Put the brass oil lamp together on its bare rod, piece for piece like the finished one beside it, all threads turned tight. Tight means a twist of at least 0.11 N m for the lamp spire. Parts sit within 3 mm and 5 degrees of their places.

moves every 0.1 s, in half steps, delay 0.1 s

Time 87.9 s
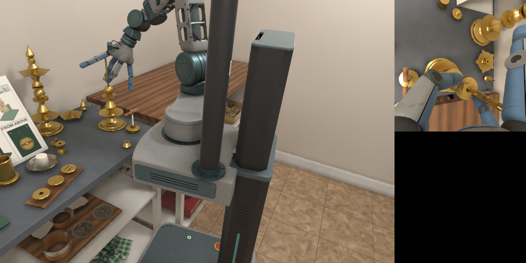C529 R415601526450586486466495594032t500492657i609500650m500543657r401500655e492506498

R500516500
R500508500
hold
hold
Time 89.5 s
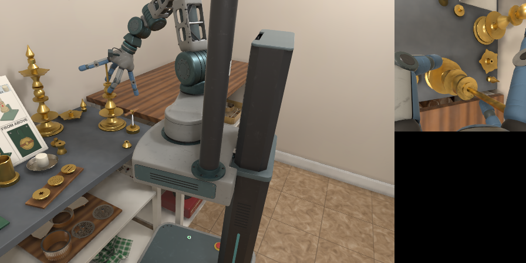C529 R415604526450586486466495594093t500448657i622500640m500561658r378500640e491506499

hold
hold
hold
hold
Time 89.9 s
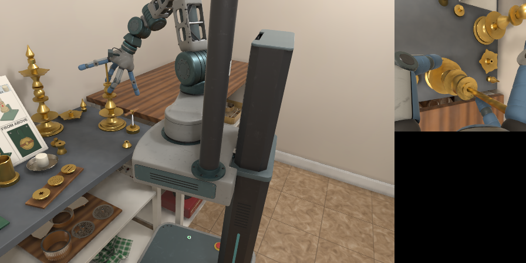C529 R415604526450586486466495594085t500448657i624500638m500553658r377500639e491506499

R502496501
R506490500
R519482495
R531476487
R541472473502500496500
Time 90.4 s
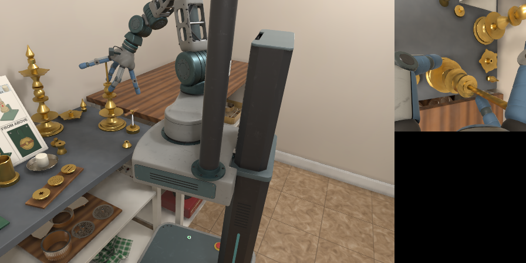C529 R418602525450586486466495594085t500448657i624500638m500553658r376500639e495505496

R551474454501500492500
R548484440501498487500
R532496431500496483500
R503514428501494477500
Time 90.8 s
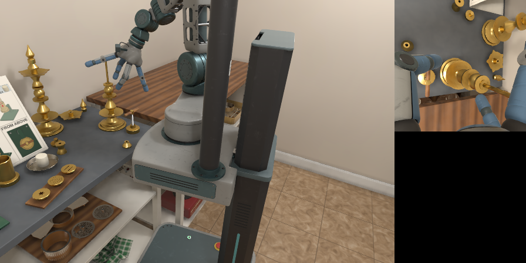C529 R428597515456589487465496594085t500448657i624500638m500553658r376500639e504503485

R479530425500490472500
R457540424502488468500
R442548429503486467500
R429550435504486469500
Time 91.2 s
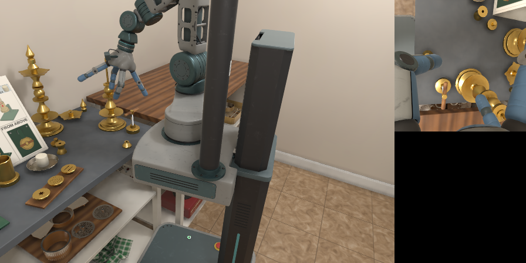C529 R423604499476596486458503591085t500448657i624500638m500553658r376500639e491503486

R423552441508486475500e373514511
R420552446511486483500
R419552450511488494500
R416550453508490501500
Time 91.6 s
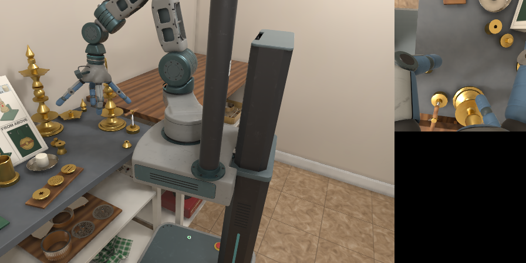C529 R408615487494599490450505586085t500448657i624500638m500553658r376500639e464506485

R416550457507490505500
R419550461504492506500
R418552463502496505500
R427546468
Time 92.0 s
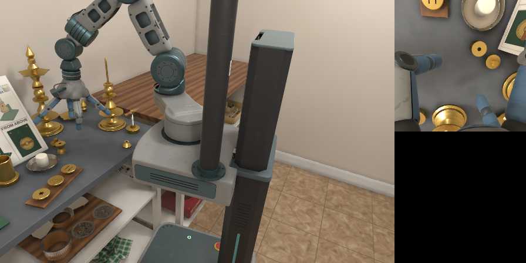C529 R390627478493600494444501583085t500448657i624500638m500553658r376500639e444513480

R444538477500500504500
R468526487
R484516496
R494510500
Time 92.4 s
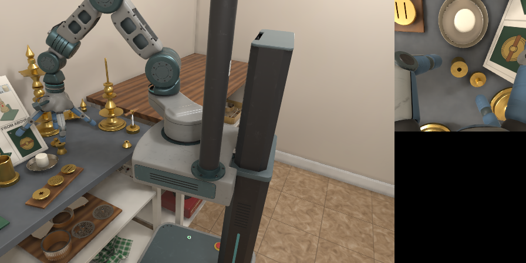C529 R380634473492599494444500583085t500448657i624500638m500553658r376500639e435518478

hold
R500500500
hold
hold
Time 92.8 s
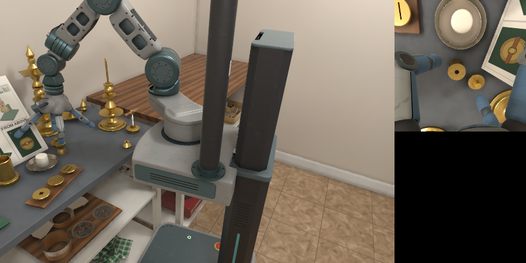C529 R379635473491599494444500583085t500448657i624500638m500553658r376500639e435518478

Rt500507500m500495500
hold
Rm500495500
Rm500495500
Rm500495500
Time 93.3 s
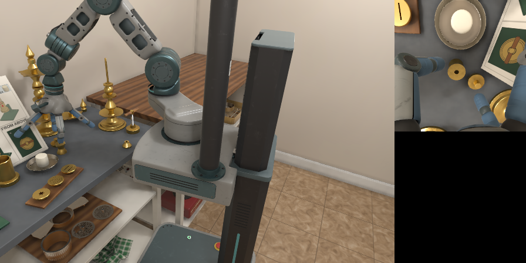C529 R379635473491599494444500583074t500455657i624500638m500548658r376500639e435518478

Rm500495500
Rm500495500
Rm500495500
Rm500495500
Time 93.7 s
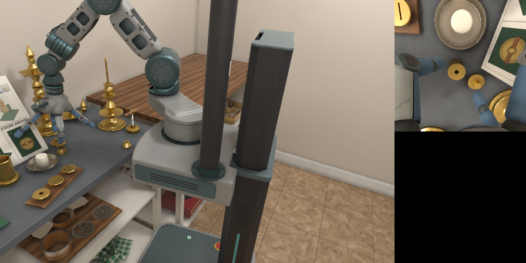C529 R379635473491599494444500583068t500455657i624500638m500542658r376500639e435518478

Rm500495500
Rm500495500
hold
R500502500
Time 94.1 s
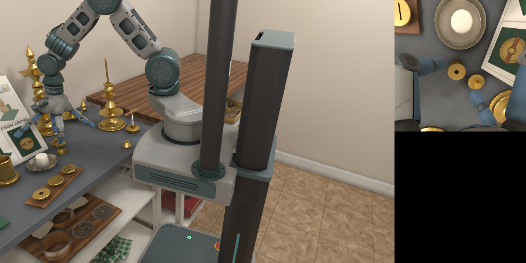C529 R379635473491599494444500583062t500455657i624500638m500536658r376500639e435518478

R500514500
R502526501
R502520501
hold
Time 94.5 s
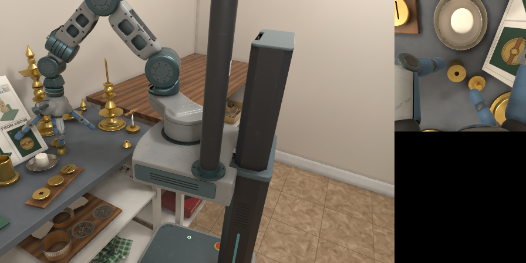C529 R379638473491599494444500583061t500455657i624500638m500535658r376500639e433519478

R500500500
hold
hold
hold
R500518500t500505500m500495500
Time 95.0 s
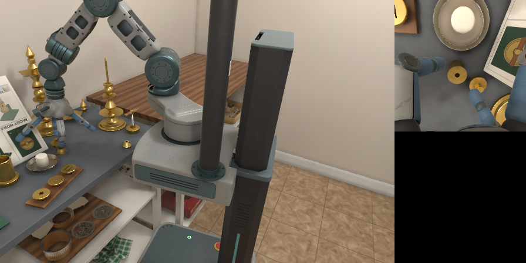C529 R379639473491599494444500583061t500455657i624500638m500535658r376500639e433520478

R500538500
R500542500t500505500m500495500
R500534500t500504500m500495500
R500522500t500504500m500495500
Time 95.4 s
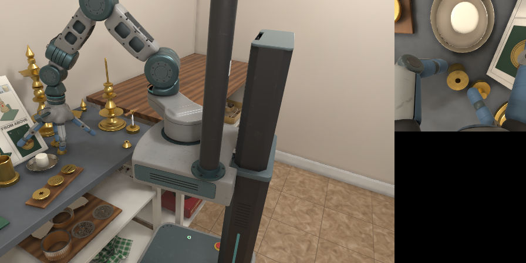C529 R379646473491599494444500583050t500460657i624500638m500530658r376500639e428524478

R500512500t500504500m500495500
R500504500t500504500m500495500
Rt500504500m500495500
Rt500504500m500495500
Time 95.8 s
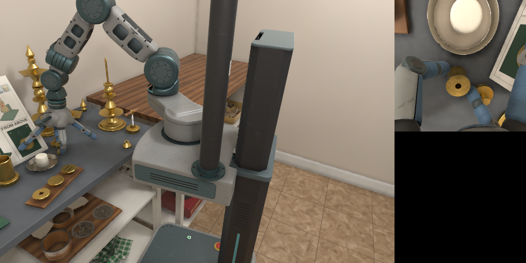C529 R379648473491599494444500583041t500465657i624500638m500525658r376500639e427525478

Rt500504500m500494500
Rt500504500m500494500
Rt500504500m500494500
Rt500504500m500494500
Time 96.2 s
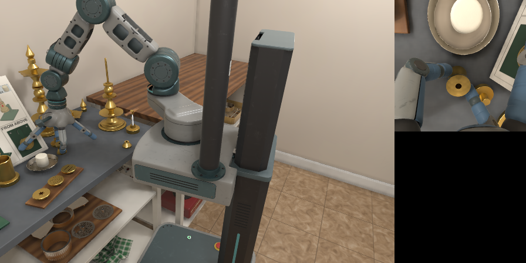C529 R379648473491599494444500583028t500470657i624500638m500517658r376500639e427525478

Rt500504500m500494499
Rt500504500m500494499
Rt500504500m500499499
Rt500502499m500496498
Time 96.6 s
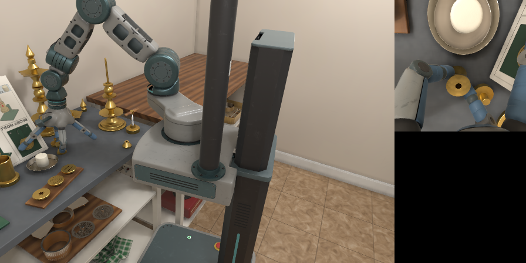C529 R379648473491599494444500583019t500475658i624500638m500513658r376500639e427525478

Rt500507496i496500504m500487492r502500502
Rt500513494i493500506m500478487r505500505
R500500500t500514493m500476485r507500506
Ri493500505r508500506
Ri493500505m500478486r507500506
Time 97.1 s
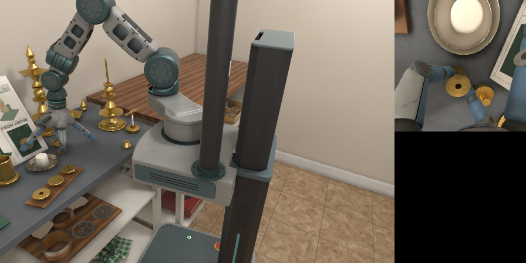C529 R379648473491599494444500583015t500476656i618500643m500511656r382500643e427525478

Ri493500505r507500505
Ri493500505r507500505
R500496500i493500505r506500504
R500484500i493500504r506500503
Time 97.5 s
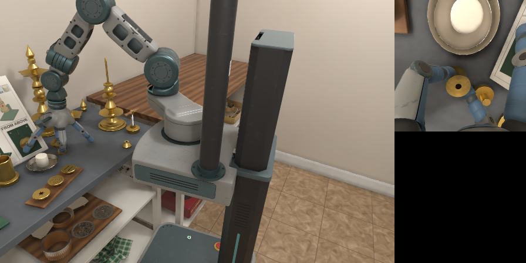C529 R379648473491599494444500583015t500476656i610500649m500511656r390500650e427525478

R502470501i493500504r504500502
R504450506i494500503r504500502
R507434514i494500503r506500503
R514420525498506499500
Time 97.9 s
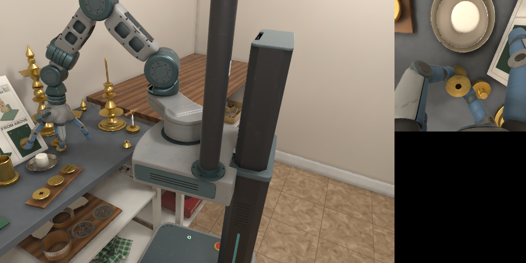C529 R380641474491599494444500583015t500476656i602500654m500511656r396500652e433519479

R523412535499512497500i496500502r505500503
R530410544499520497500
R532410548499530497500e576468520
R538412550500538496500
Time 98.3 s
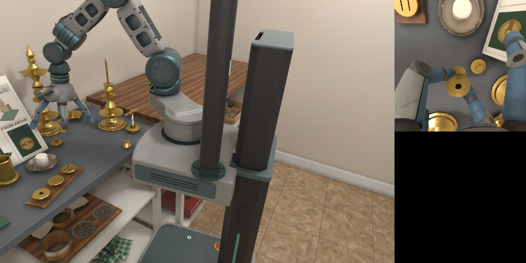C529 R385622482491599495454501589015t500476656i598500656m500511656r401500656e448510483

R540414551500544496500
R543416550500546496500
R543416550502546496500
R546416551501548498500
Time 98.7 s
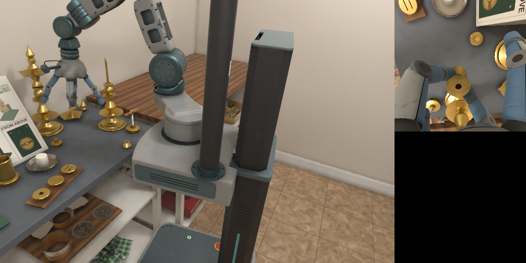C529 R394604493492600497484502599015t500476656i597500656m500511656r401500656e464505484

R548418547501548498500
R549420550502546501500
R550422553502546501500
R551424555502546501500
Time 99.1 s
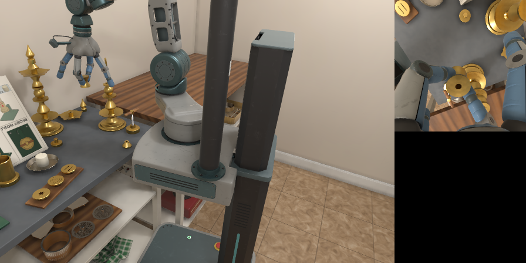C529 R404587503491600501518501598015t500476656i597500656m500511656r402500656e478503483

R551428560502544501500
R550436568502538501500e537500504
R550446574502530501500
R545460576502520501500
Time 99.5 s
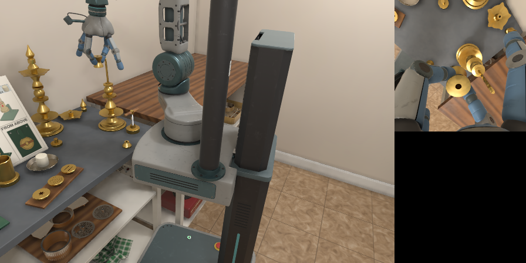C529 R415572517491599505547500588015t500476656i597500656m500511656r402500656e486503483

R533474572500512500500
R519486555
R505494535
R496500516
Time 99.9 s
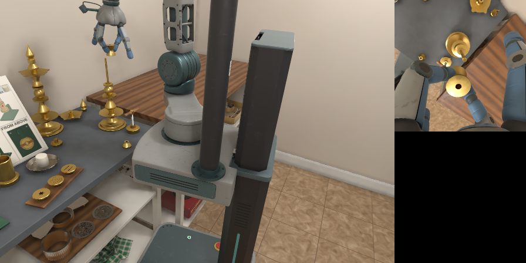C529 R421567531491599505554501584015t500477656i597500656m500511656r402500656e486503486

R491500505
R493500501
hold
hold
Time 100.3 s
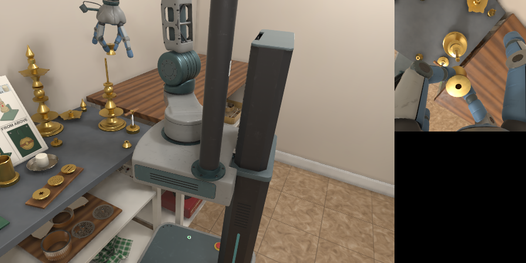C529 R420568532491599505553500585015t500477656i597500656m500511656r402500656e485503487

hold
R494500500
R488502497
R482504497
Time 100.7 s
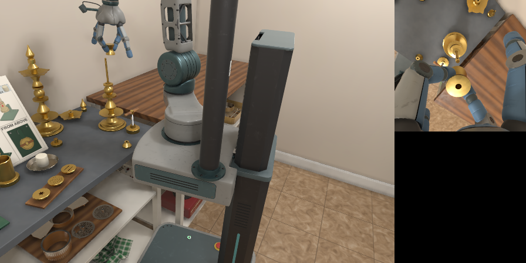C529 R419568532491599505553500585015t500477656i597500656m500511656r402500656e484503487

R477504497
R479506498
R484508498
R492508499
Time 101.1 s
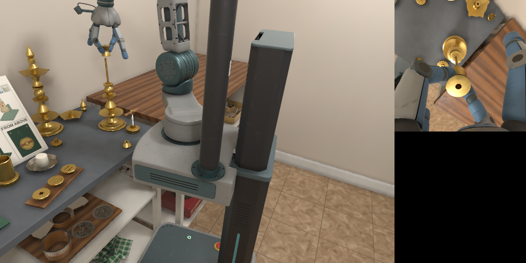C529 R414570531491599505553500585015t500477656i597500656m500511656r402500656e480503488

R496510498
R498512499
R500512500
R500508500
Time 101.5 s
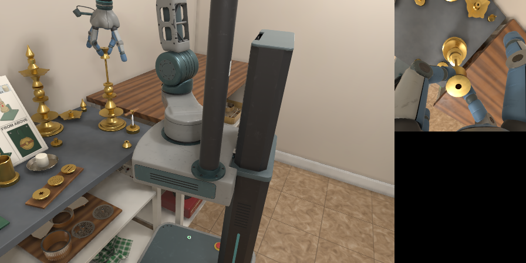C529 R414572531491599505553500585015t500477656i597500656m500511656r402500656e480503488

hold
hold
hold
R503520499502500501500
R503540499
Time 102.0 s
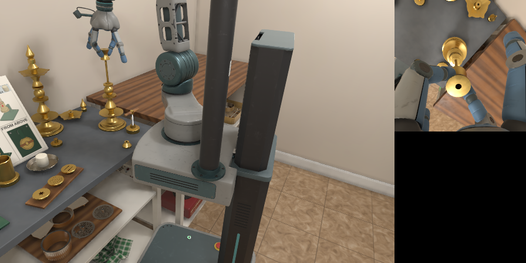C529 R414573531491599505553500585015t500477656i597500656m500511656r402500656e480503488

R500550500502500501500
R500550500
R500550500
R500548500
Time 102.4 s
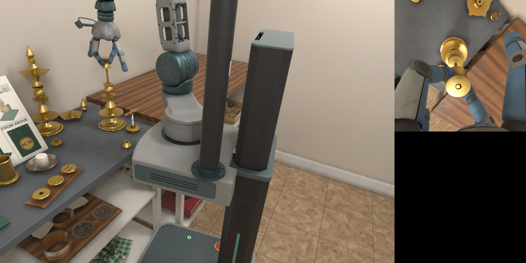C529 R414584531491599506553499585015t500477656i597500656m500511656r402500656e479504489

R500548500
R500546500
R500536500
R500526500
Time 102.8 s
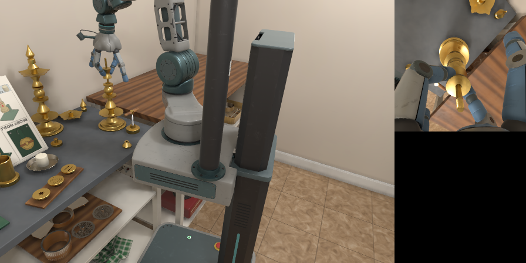C529 R414594531491599506553499585015t500477656i597500656m500511656r402500656e476504490

R500514500
R500506500
hold
R500500500
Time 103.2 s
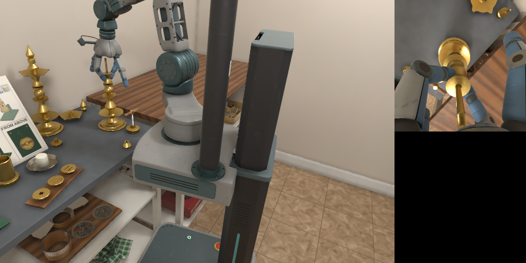C529 R414597531491599507553499585015t500477656i597500656m500511656r402500656e476504491

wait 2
Rt500510495m500484490r499500499
Rt500504498m500494497r499500500
Rt500499500m500501500r500500501
Rt500497500m500503500r501500500
R500500500t500495500m500505500r501500500
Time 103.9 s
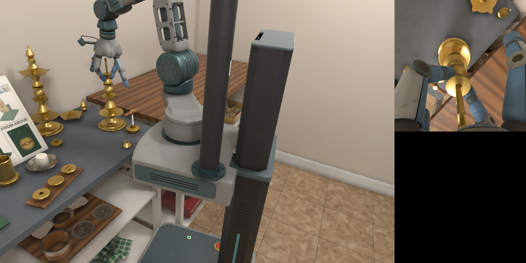C529 R414597531491599507553499585019t500474656i597500656m500513657r401500656e476504491

Rt500482501i513500493m500525500r495500497
Rt500483501i515500491m500526500r486500491
Rt500491501i515500491m500519500r479500486
Rt500502500i514500490r483500488
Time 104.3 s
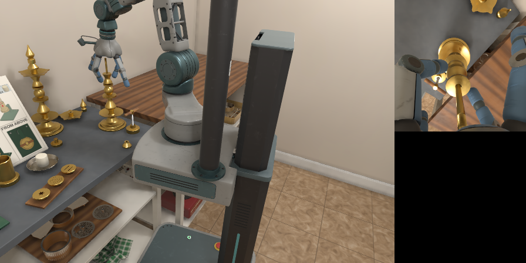C529 R414597531491599507553499585059t500458657i611500649m500536657r389500649e476504491

Rt500504500i512500491r488500490
Ri509500492r493500494
R497494501
R495486502i503500497
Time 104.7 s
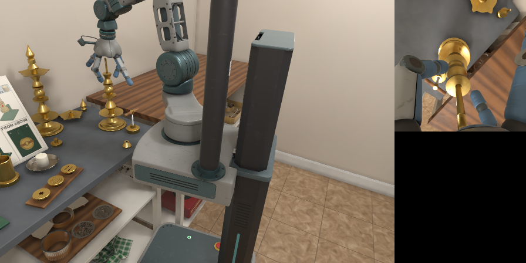C529 R414597531491599507553500585057t500462657i622500639m500538657r377500639e476504491

R485478509500498500500
R473476519500492500500r499500499
R455482536503476499500
R444490548505460498500
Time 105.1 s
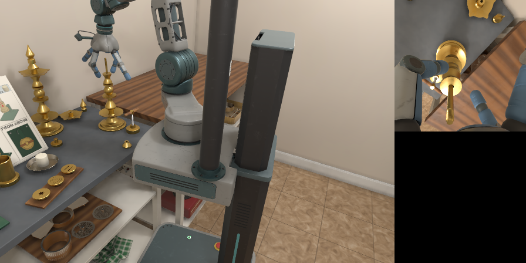C529 R408592535490599506546499589057t500462657i624500638m500538657r376500638e471506493

R441508554507446499500e449526542
R448524554509436499500e453532546
R454540550508432501500
R456550545508432501500
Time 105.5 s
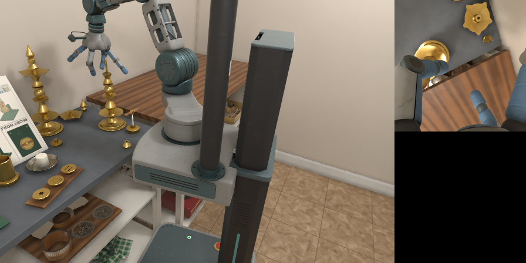C529 R397597547489599506503494600057t500462657i624500638m500538657r376500638e461512502

R457556537508432501500
R456562530506432502500
R452572522502438501500
R445580514496450498500
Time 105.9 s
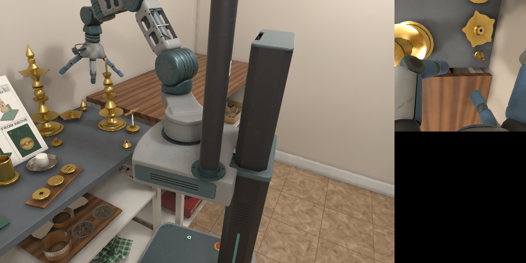C529 R387610553486599503456491589057t500462657i624500638m500538657r376500638e451521511

R437584500491470496500
R430582487487488495500
R424572469491498496500
R425560457496500498500
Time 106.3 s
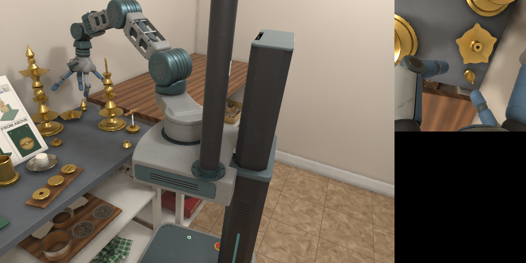C529 R373627551490599493444500583057t500462657i624500638m500538657r376500638e435538516

R438540456
R455526467
R475516481
R490510492
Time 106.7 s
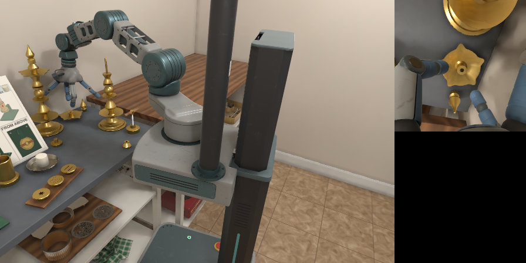C529 R362634543490599493443500583057t500462657i624500638m500538657r376500638e426544513

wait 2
R500500500
hold
Rt500508500m500503500
hold
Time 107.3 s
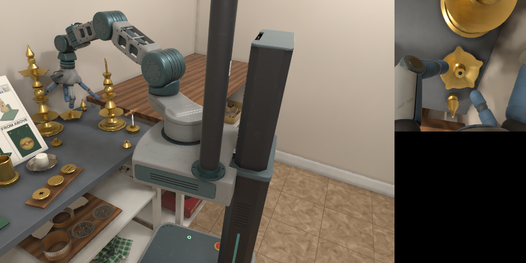C529 R362635543490599494444500583057t500462657i624500638m500538657r376500638e426544513

Rm500502500
hold
hold
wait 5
R500522500t500505500m500495500
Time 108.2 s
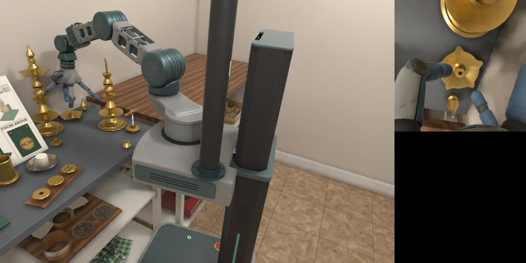C529 R362635543490599494444500583052t500470657i624500638m500541657r376500638e426544513

R500542500
R500548500t500505500
R499542502t500505500m500495500e493530508
R500532500500502500500t500505500m500495500e498526506
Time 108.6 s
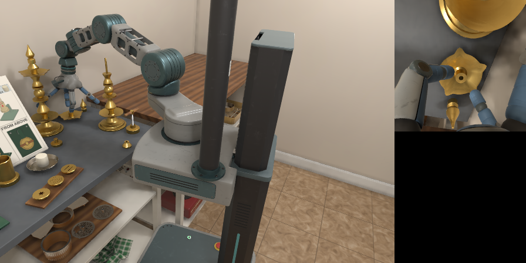C529 R362643543490599493444500583042t500475657i624500638m500536657r376500638e425549514

R500522500t500505500
R500512500t500505500m500495500
R500506500t500505500m500495500
Rt500505500
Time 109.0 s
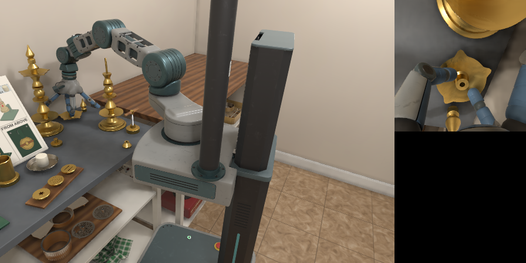C529 R362647543490599493444500583030t500481657i624500638m500531657r376500638e424552514

Rt500505500m500495500
R500500500t500505500m500495500
Rt500505500
Rt500500499m500495500
